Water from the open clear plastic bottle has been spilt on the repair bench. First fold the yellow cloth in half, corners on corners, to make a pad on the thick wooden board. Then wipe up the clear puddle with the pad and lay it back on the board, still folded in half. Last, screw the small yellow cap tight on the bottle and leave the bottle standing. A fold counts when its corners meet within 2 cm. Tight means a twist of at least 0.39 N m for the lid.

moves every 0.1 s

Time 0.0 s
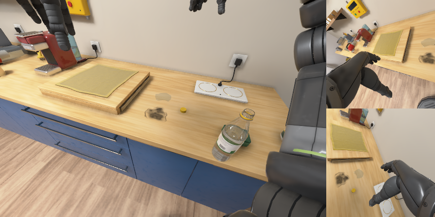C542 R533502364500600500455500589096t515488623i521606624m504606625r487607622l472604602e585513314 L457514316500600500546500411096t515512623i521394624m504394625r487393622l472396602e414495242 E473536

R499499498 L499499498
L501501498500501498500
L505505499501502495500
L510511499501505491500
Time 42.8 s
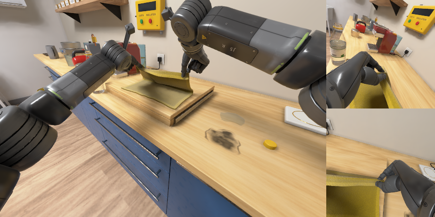C532 R524536371478592533577495563000t517539625i516555626m506545563r490543556l478542551e571516287 L472537406552552568575509435000t516463625i517448626m506455563r490457556l478458551e433543290 E496516

R488518485495501502500 L496516493489500508500
R490514488496501502500 L496511494491500506500
R493509491 L497507496494499504500
R497504495499501501500
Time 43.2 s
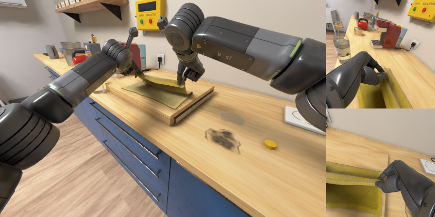C532 R521542367477593530578500562000t517539625i516555626m506545563r490543556l478542551e571518288 L471542404547563562575508435000t516463625i517448626m506455563r490457556l478458551e435542290 E496516

L500500498499500501500
L500499498
hold
hold
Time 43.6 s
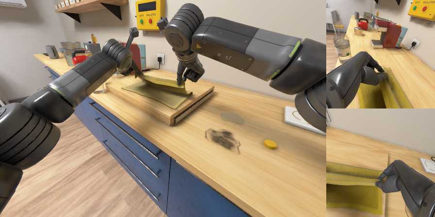C532 R521542367476593529579500562000t517539625i516555626m506545563r490543556l478542551e571518288 L471542404547563561575508434000t516463625i517448626m506455563r490457556l478458551e436541290 E496516

hold
hold
R497501495500499500500 L497501496499499500500
R494504492500498500500 L495504493499498500500
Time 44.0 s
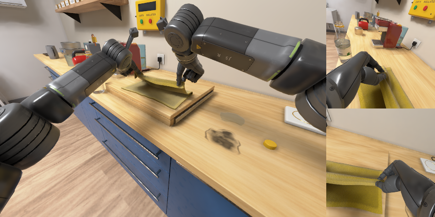C532 R520542367476593529578500562000t517539625i516555626m506545563r490543556l478542551e571518288 L471542404547564561575508435000t516463625i517448626m506455563r490457556l478458551e435541290 E496516

R491508486500497500500 L491508489498497499500
R488511483500497500500 L488512486497495498500
R485513480500496500500 L486513484497495497500
R485513480500496500500 L486514484497495498500
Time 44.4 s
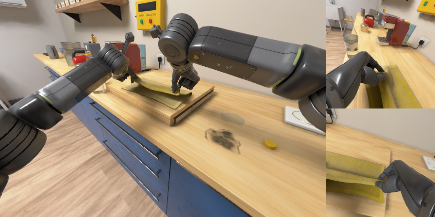C532 R515548360475593528575500566000t517539625i516555626m506545563r490543556l478542551e574519288 L466548398544565562580503440000t516463625i517448626m506455563r490457556l478458551e427544289 E496516

R487514482499497500500 L487514486497496498500i510544469
R490514485499498500500 L490514489497497499500e489512498
R493514490 L493514492498498499500
R496513493500499500500 L496514494
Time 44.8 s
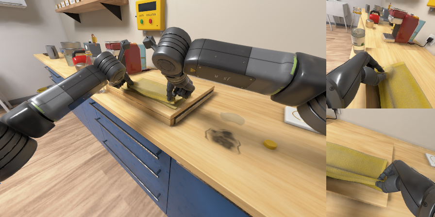C532 R511554355474593527573500568000t517539625i516555626m506545563r490543556l478542551e574521289 L462554395543566562582500443000t516463625i517448626m506455563r490457556l478458551e421549288 E496516

R498510496 L498509496
R499506497 L499506497
hold
L499500499
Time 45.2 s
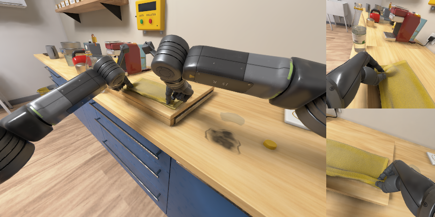C532 R510557354474593527573500569000t517539625i516555626m506545563r490543556l478542551e575522289 L461557394543566562582500443000t516463625i517448626m506455563r490457556l478458551e419551287 E496516

hold
hold
hold
Rt504539477i509457473l500500501 Lt505460478i509539474m500500501r500500501l500500501
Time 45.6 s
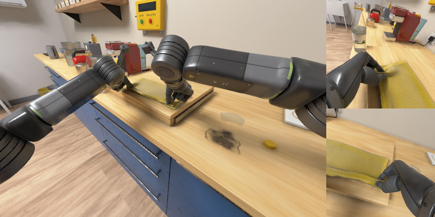C532 R510557354474593527573500569000t517539625i516555626m506545563r490543556l478542551e575522289 L461557394543566562582500443000t516463625i517448626m506455563r490457556l478458551e419551287 E496516

Rt501516492i504480490m500499505r500498503l501499503 Lt501482491i503517491m500501505r500502503l501502502
Rt499487500i500510499m500499509r500499505l501498507 Lt499509499i499486500m500499507r500501505l500501504
Rt498477500i499523499m500499506r500498506l500498504 Lt499520500i498475500m500501509r500502505l500502505
Rt498475500i499526499 Lt498523500i497472499m500501507r500501504
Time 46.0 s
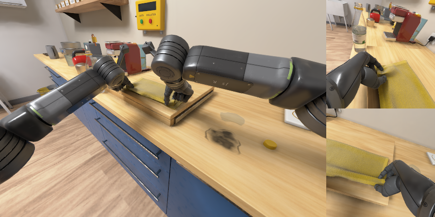C532 R510557354474593527573500569016t516525625i516568625m506544570r490541562l478539556e575522289 L461557394543566562582500443016t515475624i516432626m506456571r490459561l478460556e419551287 E496516

Rt499484500i499518500m500500502r500500502l500500502 Lt499516500i497479498r500500502l500500502
Rt500495500i500508500m500500504r500500502l501501503 Lt500505500i499494500r500500502l501500502
Rt500501500i500501500r500500502l501500502 Li500501501r500500502
Ri500498500r500500502l500500502 Li501504501r500500502
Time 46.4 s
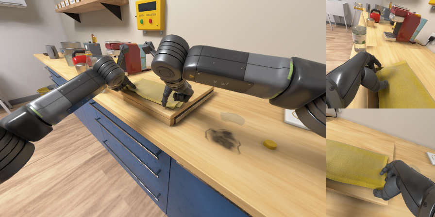C532 R510557354474593527573500569031t515516624i515580625m506543574r490541564l479540558e575522289 L461557394543566562582500443031t515484624i515421625m506456574r490459564l479461558e419551287 E496516

Rr500500502 Lt500499500r500500502l500500502
Rl500500501
hold
hold
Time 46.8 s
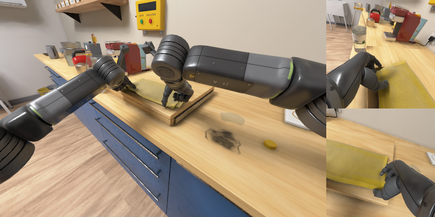C532 R510556354474593527573500569029t515516624i515578625m506544574r490541566l478539560e575522289 L461557394543566562582500443029t515484624i515423625m506456574r490459565l478461560e419551287 E496516

R502494500 L501493496
R503487502 L500486492
R505477503 L499476487
R505472504 L499472484
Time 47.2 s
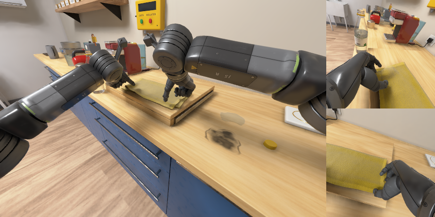C532 R511550356474593527573500569029t515516624i515578625m506544574r490541566l478539560e575520288 L461551391543566562582500443029t515484624i515423625m506456574r490459565l478461560e418549286 E496516

R505474504 L500474485
R504481503 L500481489
R502490501 L499490494
R501496500
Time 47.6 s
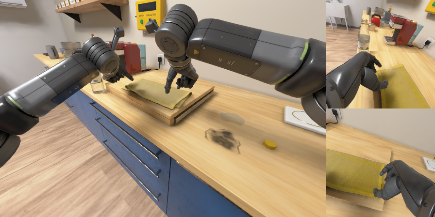C532 R513544357474593527573501569029t515516624i515578625m506544574r490541566l478539560e573517287 L461544387543566562582500443029t515484624i515423625m506456574r490459565l478461560e416545286 E496516

hold
L501499499
hold
hold
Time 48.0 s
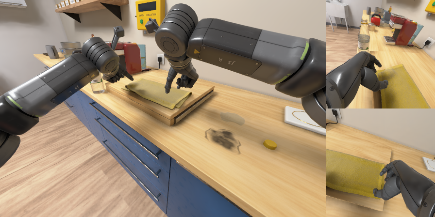C532 R513544357474593527573500569029t515516624i515578625m506544574r490541566l478539560e573517287 L461544387543566562582500443029t515484624i515423625m506456574r490459565l478461560e416545286 E496516

R499499499500495496500t500502500i500498500 L500499500t500498500i500502500
R498500498501488492500t500504500i500496500 L499500501t500496500i500505500
R496501498501480488500t500504500i500496500 L498500502500499500500t500496500
R495501497500474484500t500504500i500496500 L498500503t500496500i500504500
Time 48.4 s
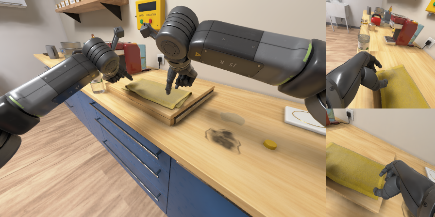C532 R512545357481596523557492582024t515520624i515574625m506544574r490541566l478539560e574517287 L460545388543566562582500443024t515480624i515427625m506456574r490459565l478461560e417545286 E496516

R495501497500472482500t501509499i501491499m500500499r500500499l501500499 L498500503500499500500t501490499i501510499m500500499l501500499
R495502497501471482500t500501500i500499500m499500500r500499500l501500500 L497501503500499500500t500499500i500501500m500500501l501500500
R495502497501471482500t501510498i501490498m500500499l501500499 L497501503500499501500t500492498i501509498m500500499l500500499
R494502496500471482500t499497501i499503501m500500501l500500501 L497500504500499501500t499503501i499496501m500500501l500501500
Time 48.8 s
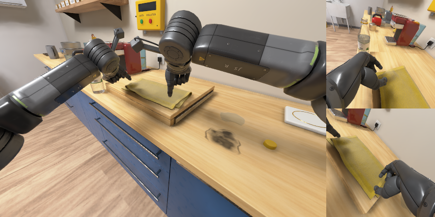C532 R510546356499598519516481597013t516527623i516567624m506543573r490540566l479539559e577517286 L459546390541567562583500445014t516474623i516434624m506457574r490459565l479461559e418545286 E496516

R494502496500471482500 L497500504500499500500
R494503496501471482500i499505501 L497500503500499500500i499495501l500500501
R495503495501471482500 L498501503t500502500
R495503495500471482500 L498501504500499500500
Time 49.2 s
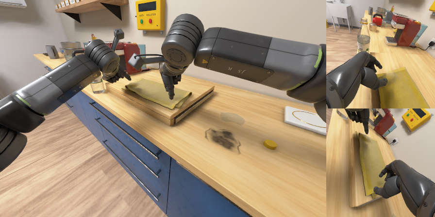C532 R508547355516596523470483594020t515522625i515571625m506543575r490540566l479539560e579518286 L458546392541567562584500445020t515478625i515429626m506456574r490459566l478461560e419545286 E496516

R495504495500471482500 L498502504500499500500
R495507495501472482500 L498505504
R495513495501473483500 L501511504
R495518495500475485500 L503517503
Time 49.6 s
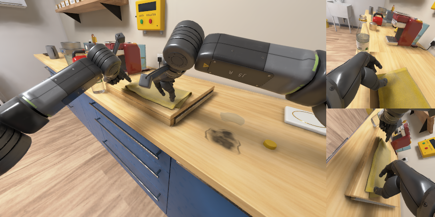C532 R506552353528590532434494575020t515522625i515571625m506543575r490540566l479539560e580520287 L457550394540567563584500446020t515478624i515429625m506456574r490459566l478461560e420546287 E496516

R497519496500482490500 L503518502
R499515497500491495500 L502515501
R501511498500497498500 L501510499
R500506498500499499500 L501506498
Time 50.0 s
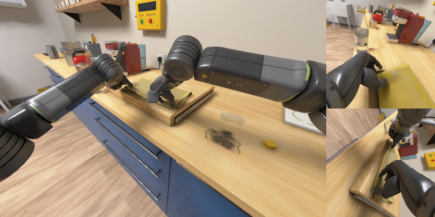C532 R506558353531588536425500566020t515522625i515571625m506543575r490540566l479539560e581523288 L458556395540567563584500446020t515478624i515429625m506456574r490459566l478461560e420549287 E496516

R500503498
hold
hold
Rt501500499
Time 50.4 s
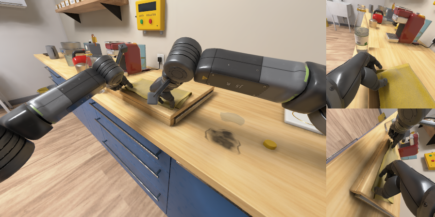C532 R506558353531588536424500565020t514522625i515571625m506543575r490540566l479539560e581524288 L458557395540567563584500446020t515478624i515429625m506456574r490459566l478461560e420550287 E496516

Rt502500499 L500499499
hold
L500500500
hold
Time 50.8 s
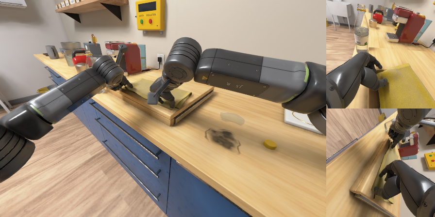C532 R506558353531588536424500565020t515522624i515571625m506543575r490540566l479539560e581524288 L458557395540567563584500446020t515478624i515429625m506456574r490459566l478461560e420550288 E496516

Rt502499501 L500499499
hold
hold
Rt501502500i500498500 Lt500497500i500503500
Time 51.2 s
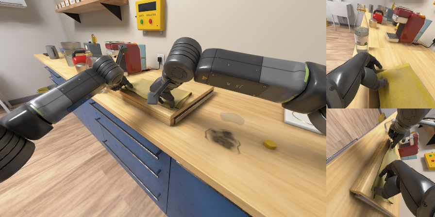C532 R506558353531588536424500565020t515522624i515571625m506543575r490540566l479539560e581524288 L458557395540567563584500446020t515478624i515429625m506456574r490459566l478461560e420550288 E496516

Rt500505500i500495500 Lt500495500i500505500
Lt500495500i500505500
Ri500495500 Lt500495500i500506500
Rt501504500i501494500 Lt500496500i500505500
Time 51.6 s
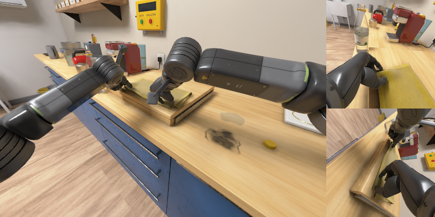C532 R506558353531588536424500565014t514526624i515568626m506543574r490540566l479539560e581524288 L458557395540567563584500446012t515473624i515435626m506457574r490459566l478461560e420550288 E496516

Rt501504500 Lt499496500i500506500
Rt501504500i501493500 Lt499496500i500506500
Rt501504500i501493500 Lt500495500i501506500
Rt501504500i501492499 Lt500495500i501506500
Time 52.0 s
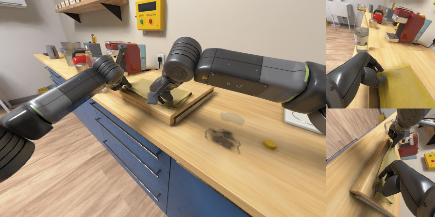C532 R506558353531588536424500565008t515530624i515564627m506543574r490540566l479539560e581524288 L458557395540567563584500446004t515469625i516442626m506456574r490459566l478461560e420550288 E496516

Rt500505500i501491499 Lt500494500i501506500
Ri501491499 Lt500494500i501506500
Rt500505500 Lt500494500i501506499
Rt501505500i501492499 Lt500493499i501507498
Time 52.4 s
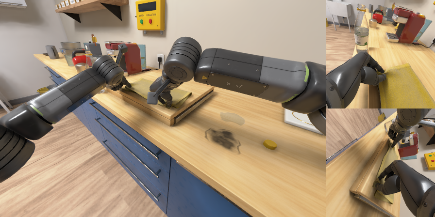C532 R506558353531588536424500565001t514535625i516559627m506543574r490540566l479539560e581524288 L458557395540567563584500446000t516465626i517447626m506456574r490459566l478461560e420550288 E496516

Rt501505500i501491499 Lt500492499
Rt501505500i501496499 Lt500487496i501512496m500500499l501500499
Rt501506500 Lt503470487i505528486m500500497r500500498l501500497
Rt501507500 Lt506456475i510541473r500500497
